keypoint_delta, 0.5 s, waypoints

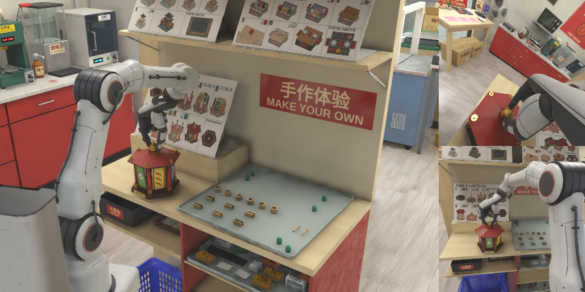R -238 649 1541, -1 100 -2, -78 1 62, 13, tips 20 41 176, 23 87 177, 10 64 89, -14 60 80, -31 59 72. Base. Camera 831, 0 39 92, 100 0 0

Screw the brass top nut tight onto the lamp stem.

R500500497478500503522500501t504508499i501491497m500500500r500501499l501499501
